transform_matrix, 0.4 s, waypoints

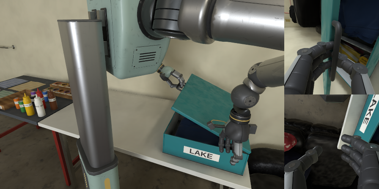R 286 -325 188, 0 -1 -100, 64 77 -1, 40, tips 0 -29 145, 23 28 147, 0 28 147, -23 28 146. L 448 121 283, 48 -68 -55, -32 45 -83, 0, tips 0 8 145, 23 -1 144, 0 -8 148, -23 -1 144. Base. Camera -236 -579 648, 47 79 -41, 86 -51 -1
right matrix: -0.771 0.637 0.002 0.286 0.637 0.771 -0.011 -0.325 -0.009 -0.007 -1.000 0.188; gripper: 0.040; thumb: 0.000 -0.029 0.145; index: 0.023 0.028 0.147; middle: 0.000 0.028 0.147; ring: -0.023 0.028 0.146
left matrix: -0.817 -0.319 0.480 0.448 -0.577 0.454 -0.679 0.121 -0.001 -0.832 -0.555 0.283; gripper: 0.000; thumb: 0.000 0.008 0.145; index: 0.023 -0.001 0.144; middle: 0.000 -0.008 0.148; ring: -0.023 -0.001 0.144
base: 0.000 0.000 0.000

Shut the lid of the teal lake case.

right matrix: -0.771 0.637 0.002 0.286 0.637 0.771 -0.009 -0.326 -0.007 -0.006 -1.000 0.187; index: 0.023 0.028 0.146; middle: 0.000 0.027 0.147; ring: -0.023 0.027 0.146
left matrix: -0.817 -0.342 0.464 0.436 -0.576 0.485 -0.658 0.140 0.000 -0.805 -0.594 0.223; thumb: 0.000 -0.005 0.139; middle: 0.000 0.004 0.144
base: 0.001 0.000 0.000
